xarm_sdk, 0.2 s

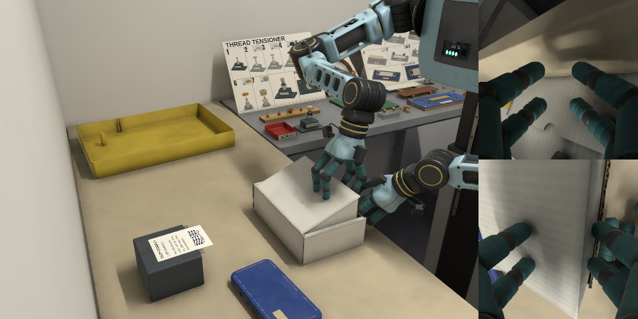R 474 -68 113, 27 -4 -96, -95 18 -27, 50, tips 18 -31 131, 19 35 131, -19 35 131, -19 -30 131. L 400 -59 39, 21 -68 -71, 78 55 -30, 22, tips 19 19 131, 19 -19 131, -19 -19 131, -19 19 131. Base. Camera 1096 487 607, -50 -74 -45, -82 57 -3
right.set_servo_cartesian([473.7, -67.8, 112.6, -164.2, 0.5, -100.7])
right.set_gripper_position(379)
right.move_thumb(18.2, -30.6, 130.8)
right.move_index(18.6, 35.5, 131.1)
right.move_middle(-18.6, 35.2, 131.1)
right.move_ring(-18.6, -30.4, 131.1)
left.set_servo_cartesian([399.8, -59.1, 39.3, -157.2, 40.1, 140.2])
left.set_gripper_position(166)
left.move_thumb(19.0, 18.9, 130.8)
left.move_index(18.6, -19.1, 131.3)
left.move_middle(-18.6, -18.7, 130.9)
left.move_ring(-18.6, 18.8, 131.0)
base.move(0.0, 0.0, 0.0)

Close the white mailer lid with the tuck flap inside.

right.set_servo_cartesian([474.2, -68.1, 111.3, -164.3, 0.5, -100.7])
right.set_gripper_position(251)
right.move_thumb(18.2, -24.6, 129.8)
right.move_index(18.6, 27.5, 130.1)
right.move_middle(-18.6, 26.2, 130.2)
right.move_ring(-18.6, -22.4, 129.1)
left.set_servo_cartesian([400.2, -59.1, 39.1, -157.2, 40.1, 140.2])
left.set_gripper_position(169)
left.move_thumb(19.1, 19.6, 131.6)
left.move_index(18.6, -19.8, 131.3)
left.move_middle(-18.6, -18.4, 131.1)
left.move_ring(-18.6, 18.2, 131.0)
base.move(0.1, -0.1, 0.0)
